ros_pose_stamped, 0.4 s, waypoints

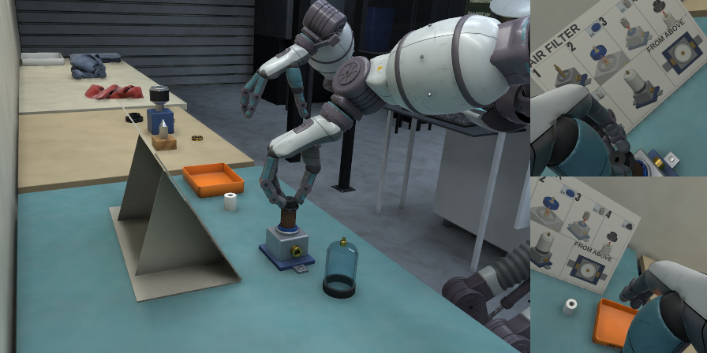R 748 -146 1032, 0 0 -100, 100 0 0, 119, tips 21 -14 152, 30 130 154, 6 130 155. L 772 183 935, 1 -1 -100, -100 -3 0, 15, tips 21 -40 152, 34 -73 154, 8 -77 154. Camera 966 1044 1293, -15 -93 -34, -99 15 4
right_pose: {position: {x: 0.7476, y: -0.1460, z: 1.0317}, orientation: {x: 0.707, y: 0.707, z: 0.000, w: 0.000}}
right_gripper: {position: 0.1190}
right_thumb: {thumb_x: 0.0213, thumb_y: -0.0136, thumb_z: 0.1519}
right_index: {index_x: 0.0300, index_y: 0.1296, index_z: 0.1536}
right_middle: {middle_x: 0.0057, middle_y: 0.1303, middle_z: 0.1545}
left_pose: {position: {x: 0.7723, y: 0.1827, z: 0.9347}, orientation: {x: 0.718, y: -0.696, z: 0.006, w: 0.002}}
left_gripper: {position: 0.0154}
left_thumb: {thumb_x: 0.0210, thumb_y: -0.0396, thumb_z: 0.1524}
left_index: {index_x: 0.0335, index_y: -0.0734, index_z: 0.1541}
left_middle: {middle_x: 0.0084, middle_y: -0.0775, middle_z: 0.1540}

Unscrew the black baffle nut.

right_pose: {position: {x: 0.7481, y: -0.1458, z: 1.0309}, orientation: {x: 0.707, y: 0.707, z: 0.000, w: 0.000}}
right_index: {index_x: 0.0300, index_y: 0.1295, index_z: 0.1536}
right_middle: {middle_x: 0.0057, middle_y: 0.1302, middle_z: 0.1545}
left_pose: {position: {x: 0.7740, y: 0.1841, z: 0.9338}, orientation: {x: 0.945, y: -0.326, z: 0.005, w: -0.001}}
left_gripper: {position: 0.0005}
left_thumb: {thumb_x: 0.0233, thumb_y: -0.0565, thumb_z: 0.1471}
left_index: {index_x: 0.0318, index_y: -0.0648, index_z: 0.1513}
left_middle: {middle_x: 0.0082, middle_y: -0.0718, middle_z: 0.1520}
